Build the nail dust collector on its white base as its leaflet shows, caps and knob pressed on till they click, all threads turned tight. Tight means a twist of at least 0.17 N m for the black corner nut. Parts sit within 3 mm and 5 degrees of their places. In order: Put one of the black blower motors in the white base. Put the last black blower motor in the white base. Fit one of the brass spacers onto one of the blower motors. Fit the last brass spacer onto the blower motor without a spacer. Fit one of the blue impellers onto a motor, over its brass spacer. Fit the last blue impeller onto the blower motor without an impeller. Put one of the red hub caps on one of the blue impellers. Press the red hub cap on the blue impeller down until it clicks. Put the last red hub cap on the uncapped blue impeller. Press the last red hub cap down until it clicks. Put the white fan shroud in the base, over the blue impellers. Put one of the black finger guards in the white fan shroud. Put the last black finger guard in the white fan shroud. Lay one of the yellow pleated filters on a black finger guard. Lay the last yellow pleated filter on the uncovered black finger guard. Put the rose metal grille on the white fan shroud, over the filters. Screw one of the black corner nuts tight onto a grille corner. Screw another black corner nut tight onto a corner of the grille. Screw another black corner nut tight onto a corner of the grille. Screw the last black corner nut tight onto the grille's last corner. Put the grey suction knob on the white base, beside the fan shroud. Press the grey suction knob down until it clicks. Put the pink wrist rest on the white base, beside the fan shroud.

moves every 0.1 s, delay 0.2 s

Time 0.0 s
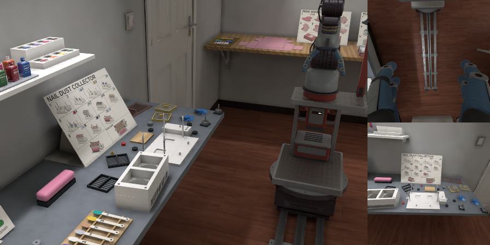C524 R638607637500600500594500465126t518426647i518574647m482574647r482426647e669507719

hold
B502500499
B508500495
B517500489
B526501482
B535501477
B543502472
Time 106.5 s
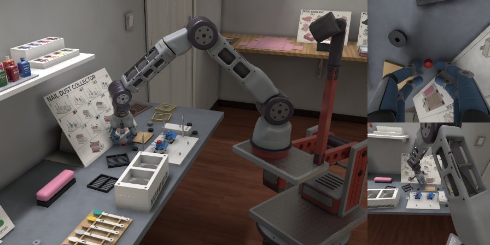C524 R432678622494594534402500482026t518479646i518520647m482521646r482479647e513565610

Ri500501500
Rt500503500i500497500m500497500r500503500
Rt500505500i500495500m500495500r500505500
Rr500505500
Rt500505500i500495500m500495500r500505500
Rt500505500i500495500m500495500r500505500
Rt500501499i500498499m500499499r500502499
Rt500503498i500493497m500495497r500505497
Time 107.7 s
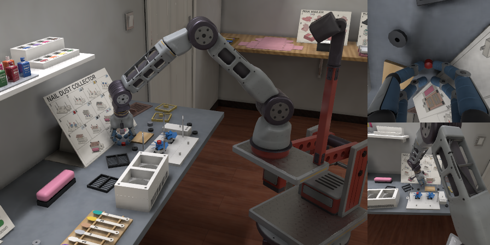C524 R432678622494594534402500482014t518485646i518515646m482510644r482490644e513565610

hold
R502492500
R507483501500502500500
R521475503500506500500
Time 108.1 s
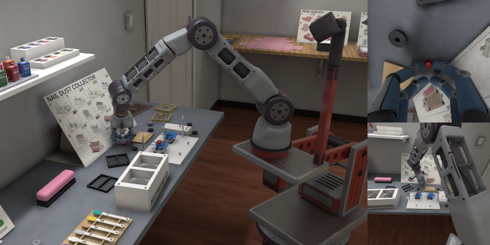C524 R432678622494594534402500482015t518485646i518515646m482510645r482490645e513565610

R537475505500511500500
R552476506500516500500
R560479507500518500500
R564481507500520499500
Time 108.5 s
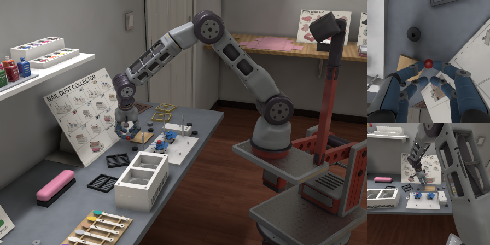C524 R440670623496594534401500490015t518485646i518515646m482510645r482490645e520558611

R564483508500520499500
R560487507500519499500t500505499i500493498m500498499r500502499
R553491506500516499500i500492498m500497499r500503499
R539498504500512499500t500506498m500497499r500504499
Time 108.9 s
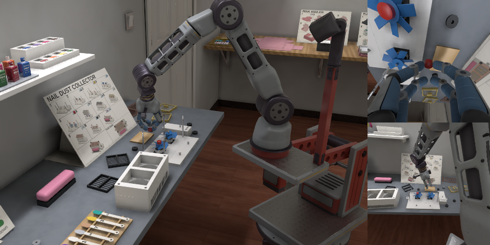C524 R465662626505594534401499515015t518485646i518515646m482510645r482490645e537547613

R524504503500508499500t500507498i500491497m500497499r500503499
R511505501i500492497
Rt500504498i500494498m500501500r500498500
hold
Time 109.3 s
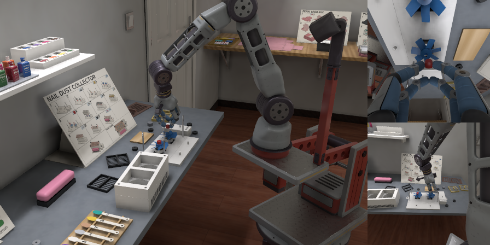C524 R482661628511594532405500532014t518486647i518515647m482508644r482493644e547542615

hold
Rt500504499
R500501499
R499502498500500499500
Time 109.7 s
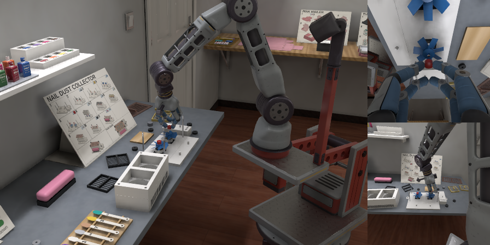C524 R482661628512594532406500533014t518485646i518515647m482508644r482491644e547542615

R498503496
R497503495501500498500
R498503496
hold
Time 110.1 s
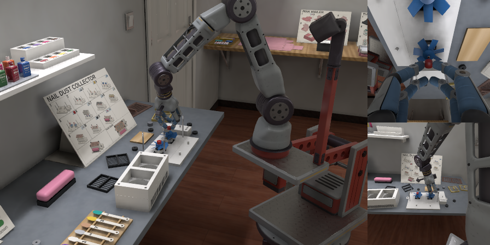C524 R482662627512594532406501533014t518485647i518515647m482509644r482491644e546542614

R500502500
R500503500
R500504500
R500504500
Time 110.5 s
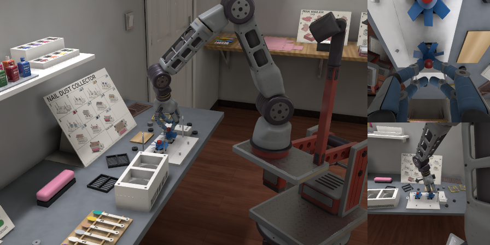C524 R482663626514593533406502533014t518485647i518515647m482509644r482491644e544543614

R500504500
R500505500
R500504500
hold
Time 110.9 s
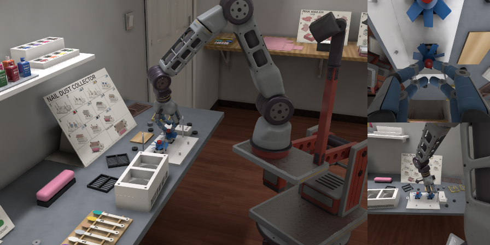C524 R482665626514593533406502533014t518485647i518515647m482509644r482491644e543544613

hold
Rt500503499i500496499
Rt500501500i500499500
Rt500499500i500501500
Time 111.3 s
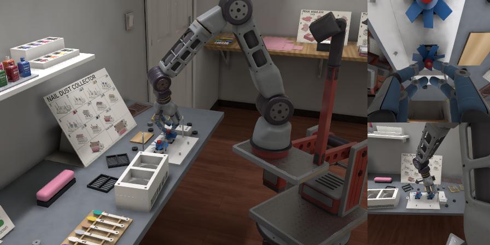C524 R482666626514593533406502533014t518485647i518515647m482509644r482491644e543544613

Rm500501500r500499500
Rt500499500i500501500m500502500r500498500
Rt500499500m500502500r500498500
Rt500497500i500503500m500504500r500496500
Rt500495500i500505500m500508501r500493501
Ri500504500m500508502r500492502
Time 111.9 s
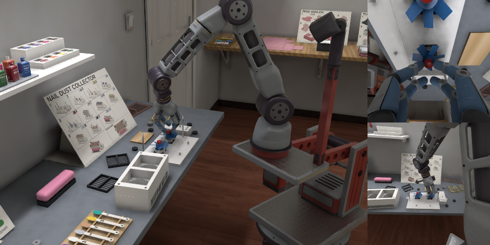C524 R482666626514593533406502533018t518483647i518517647m482510644r482490644e543544613

Rm500507502r500493502
hold
hold
R500495500t500503499i500497499m500499500r500501500
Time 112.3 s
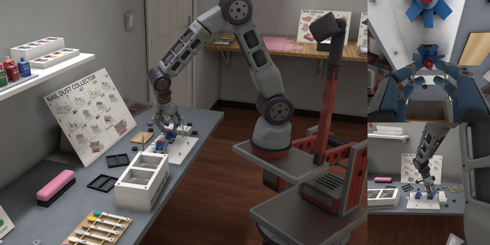C524 R482666626514593533406502533027t518479647i518521647m482518646r482482646e543544613

R500490500t500506499i500494499m500495500r500505500
R500488500t500506500
R500492500t500505500i500495500m500495500r500505500
Rt500504500i500496500m500495500r500505500
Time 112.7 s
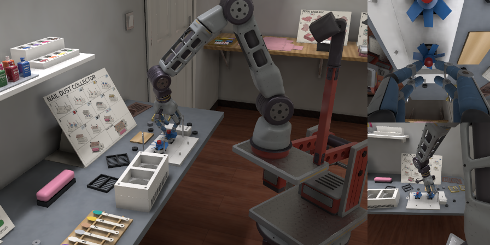C524 R482664626514593533406502533022t518481646i518519646m482518646r482482646e544543613

R500500500t500505500i500496500m500495500r500505500
R500501500t500505500i500496500m500495500r500505500
R500502500t500505500i500496500m500495500r500505500
R500503500t500505500i500496500m500495500r500505500
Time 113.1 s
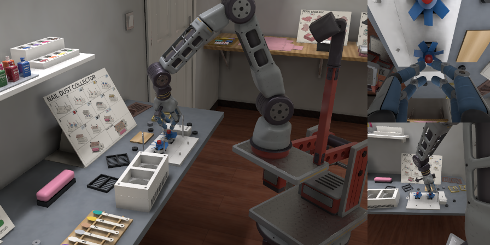C524 R482662626514593533406502533010t518488646i518513646m482512647r482488647e545543614

R500504500t500505500i500496500m500495500r500505500
R500504500i500496500r500504500
R500505500i500495500
R500508500t500506497i500492497m500491496r500509496
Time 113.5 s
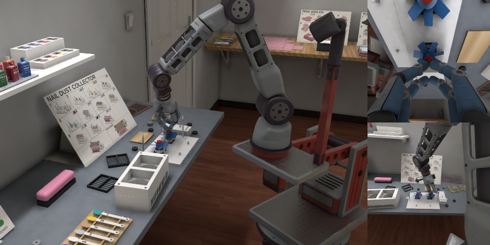C524 R482663626514593533406502533000t518494647i518509646m482507647r482493647e544543614

R501510501t500517491i500477488m500475486r500525486
R501511501t500527483i500465476m500463474r500536474
R501512501t501529481i500461472m500461470r500539470
R501512501i500464474m500462471
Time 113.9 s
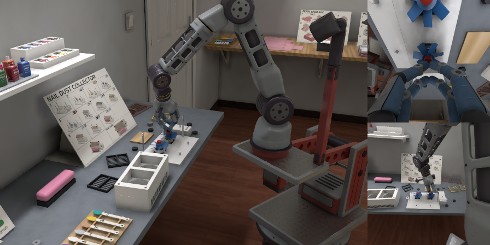C524 R481663626513594533406502533000t518494647i518508646m482505647r482495647e544543614

Ri500466476r500538471
R500506502
R500500502
R500496501t501527483
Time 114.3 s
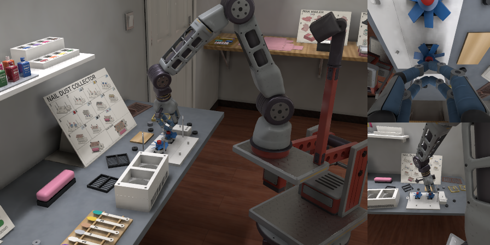C524 R482664626513594532406502533000t517496645i518505644m482505646r482495646e544543614

R500493501
R500494500
hold
hold
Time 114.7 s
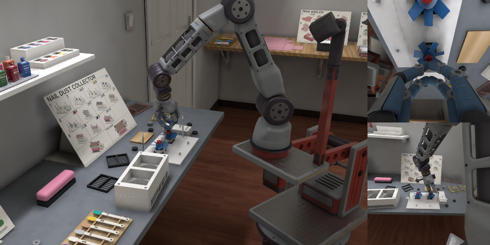C524 R482662626514594533406502533000t518496646i518505644m482505646r482495646e545543614

hold
R499492497499498500500t501524485i500469479m500466475r500534475
R498484491499496501500t501508494i500486492m500484489r500516489
R496477476497488501500t501489500i500508501m500508499r500492499
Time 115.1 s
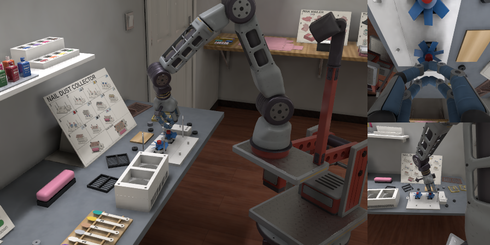C524 R482661626514593533406502533000t518496646i518505644m482505646r482495646e545543614

R493477460496479501500t500483501i500517503m500517501r500483501
R490478446494471501500i500517503m500517502
R488482439493468501500m500511502
R488485435492466500500m500504500
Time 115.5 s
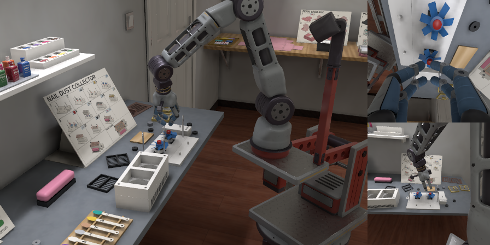C524 R479653615506595531401502513016t518483646i518515646m482515646r482485646e551540612

R487488434492465499500i500501500
R487492433492465497500
R486496432492465497500t500501500i500499500r500501500
R486501432492464496500m500499500
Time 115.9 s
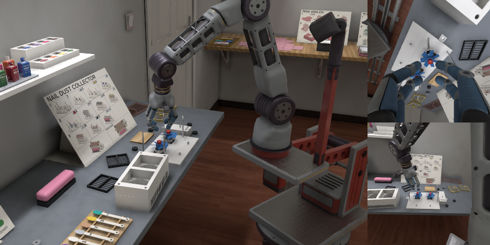C524 R474647589494598521406501466028t518478647i518522647m482522646r482478647e555540606

R486505433493464495500
R485509433493464494500
R485511434494465494500
R487514439495468494500
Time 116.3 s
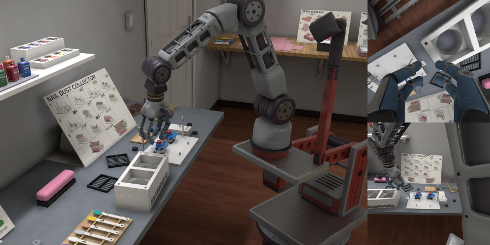C524 R469647561493599509433502426026t518479647i518521647m482521646r482479647e549543598

R489516446496472495500
R492516462497480496500
R495515477498488498500
R497510491499495499500
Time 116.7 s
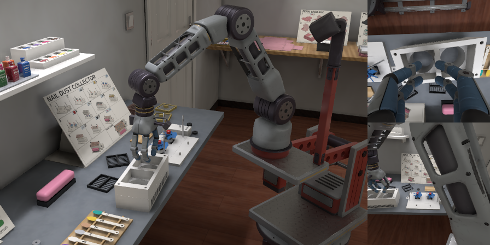C524 R464653538499600501470501405026t518479647i518521647m482521646r482479647e538552586

hold
hold
hold
hold
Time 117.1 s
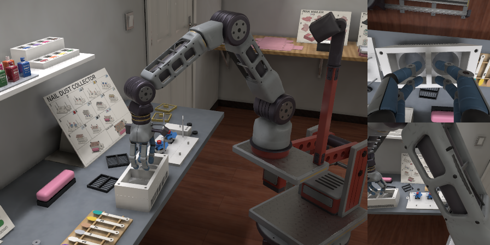C524 R463656534500600500477500403026t518479647i518521647m482521646r482479647e534556582

R499505501
R499511501
R499516501
R500516501
R499515500
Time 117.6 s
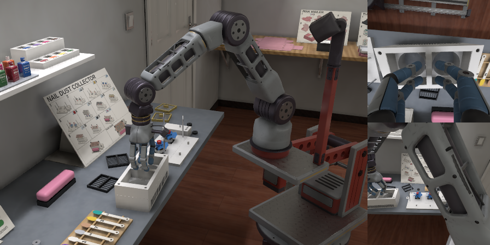C524 R463658534500600500476500403026t518479647i518521647m482521646r482479647e534556582

R500512500
R500507500
hold
hold
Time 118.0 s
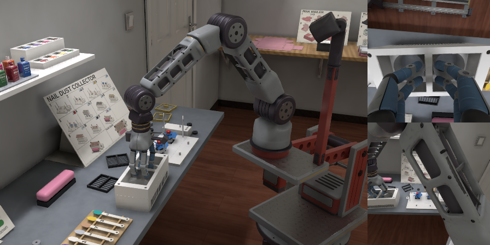C524 R462664534500600500476500403026t518479647i518521647m482521646r482479647e532558581

hold
Rt500504500i500496500m500497500r500504500
Rt500505500i500495500m500496500r500506500
Rt500505500i500495500m500496500
Rt500505500i500495500m500496500r500506500
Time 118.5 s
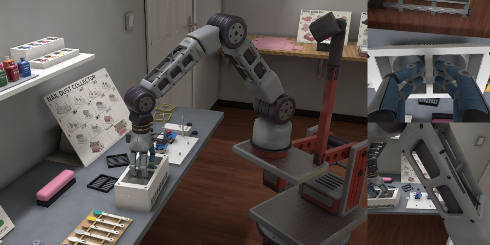C524 R462664534500600500476500403022t518481647i518519647m482519646r482481647e532558581

Rt500505500i500495500m500496500r500506500
Rt500505500i500494500m500496500r500506500
Rt500501500i500498499m500499500r500502499
Rt500511495i500483492m500485493r500517492
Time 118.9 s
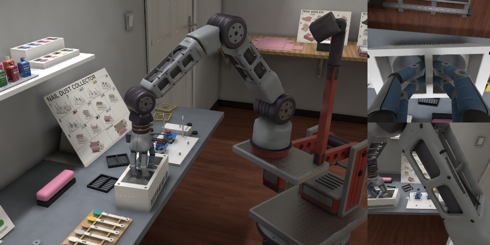C524 R462664534500600500476500403012t518487647i518515648m482515647r482487648e532558581

Rt500521488i500469482m500470484r500531482
Rt500528483i500460473m500461475r500539473
Rm500462476r500538474
hold
Ri500461475
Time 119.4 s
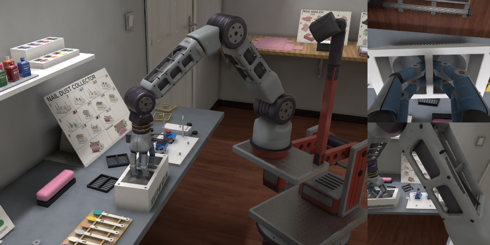C524 R462664534500600500476500403008t518489646i518513646m482513646r482490646e532558581

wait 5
R500499500
hold
hold
R500491500
R500481500
R500467504
R501459509
R502451520500501500500
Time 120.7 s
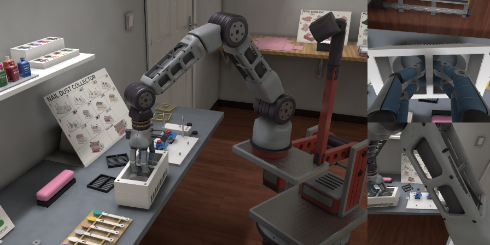C524 R463660534500600500476500403008t518489646i518513646m482513646r482490646e533557581

R503449530
R504452541500501500500
R506458548500502500500
R507463552
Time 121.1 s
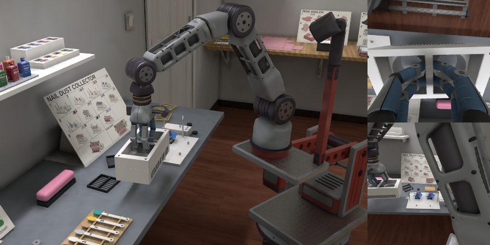C524 R463641543500600500476500403008t518490646i518513646m482513646r482490646e539550588

R506466554500502500500
R506473557501502499500
R506480560501502499500
R507489562501502500500
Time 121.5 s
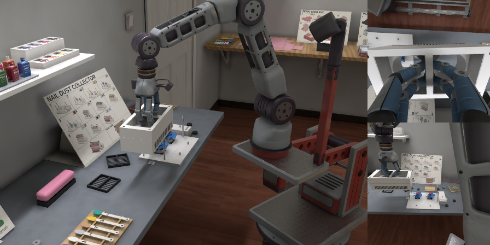C524 R466626564500600499473499404008t518490646i518513646m482513646r482490646e549543600

R508498563500503500500
R508507562
R507514561501502500500
R506517554501502500500
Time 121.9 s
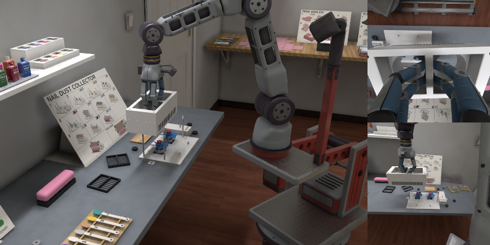C524 R469623589500600499470499405008t518490646i518513646m482513646r482490646e557539610

R505517546
R503517531
R502515518501501500500
R501509507
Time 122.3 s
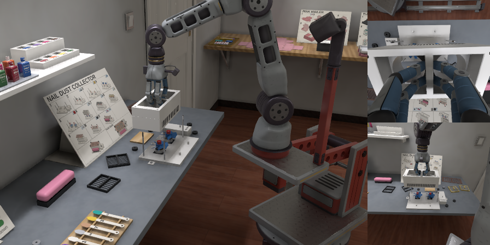C524 R471630610500600499468499405008t518490646i518513646m482513646r482490646e560537616

hold
hold
hold
hold
R502500499
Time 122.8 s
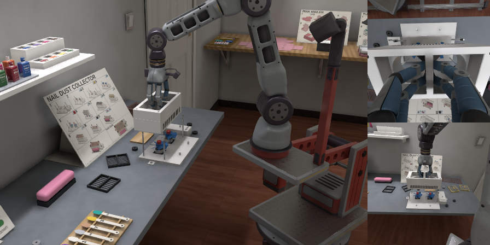C524 R472633613500600500467500406008t518490646i518513646m482513646r482490646e560538617

R504500498
R506501498
R506501498
R506501498
R506500497
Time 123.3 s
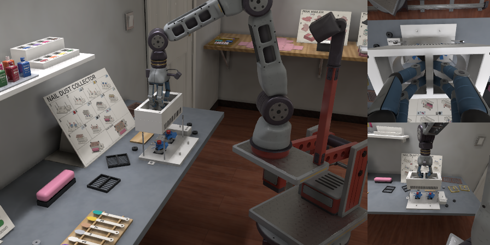C524 R473634612500600500467500406008t518490646i518513646m482513646r482490646e561537617

R506500497
R506500497
R505500498
R502501499
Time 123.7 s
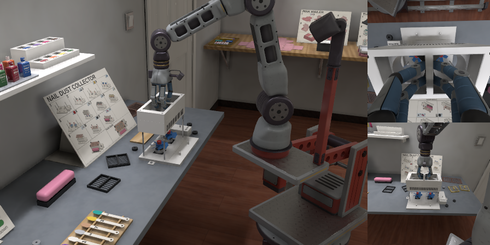C524 R476634611500600500467500406008t518490646i518513646m482513646r482490646e563537617

R500501500
R500502500
R500503500
R500504500
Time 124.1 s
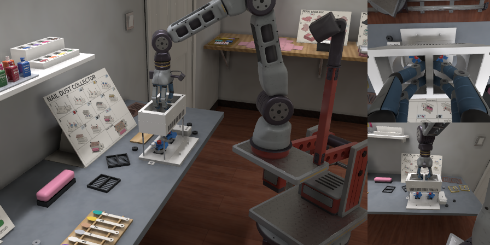C524 R476635611500600500467500406008t518490646i518513646m482513646r482490646e563537617

R500503500
R501503500
R500504500
R500505500
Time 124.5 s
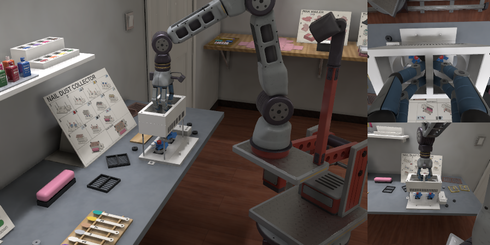C524 R476636611500600500467500406008t518490646i518513646m482513646r482489646e563537617

R500504500
R500504500
R500503500
hold
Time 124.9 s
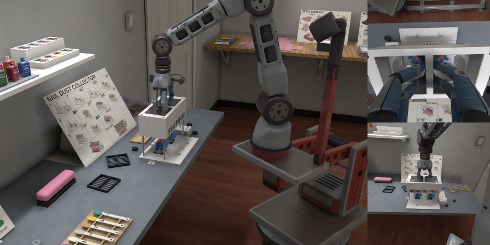C524 R477638611500600500467500406008t518490646i518513646m482513646r482489646e562537617

hold
R500505500
R500511500
R500519500
R500523500
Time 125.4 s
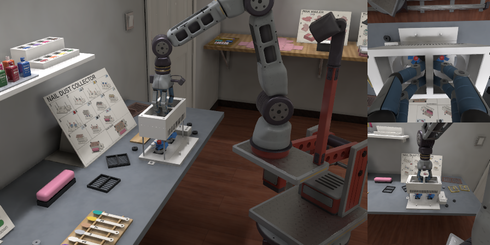C524 R477640611500600500467500406008t518490646i518513646m482513646r482489646e562537617

R500528500
R500528500
R501526500
R501523499
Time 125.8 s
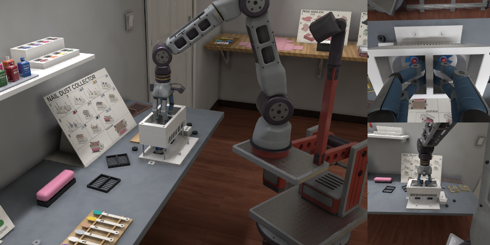C524 R476649611500600500467500406008t518490646i518513646m482513646r482489646e557538616

R501518499
R500513500
R500509500
R500507500
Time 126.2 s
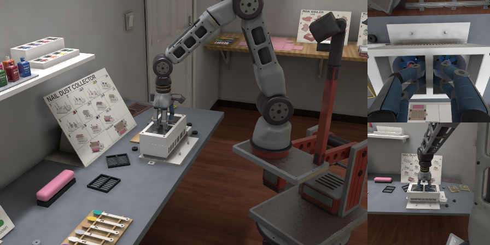C524 R477659611500600500467500406008t518490646i518513646m482513646r482489646e552540616

R500504499
hold
hold
R500501500t500514493i500478490m500479490r500521490
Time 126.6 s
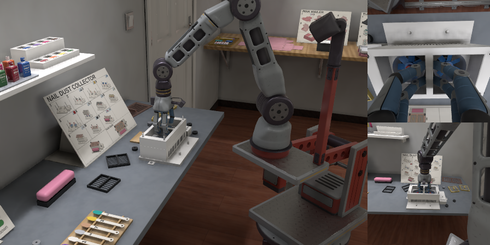C524 R477662611500600500467500406008t518490646i518513646m482513646r482489646e550541616

Rt500501500i500499500m500499500r500501500
Rt500499500i500501500m500501500r500499500
hold
R500501500500501500500t500500499
Rt500500499i500501500m500501500r500500499
Rt500496500i500504500m500504500r500496500
Rt500494500i500505500m500505500r500493500
Ri500503500r500494500
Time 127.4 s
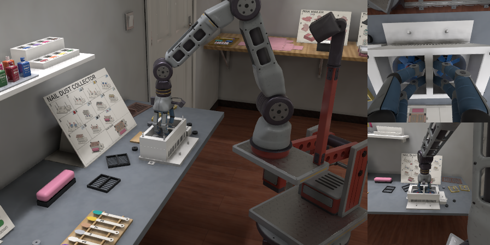C524 R476662611500600500466500406013t518487646i518515647m482516646r482487646e550541616

Ri500501500m500501500r500497500
hold
hold
R500491500t500500501
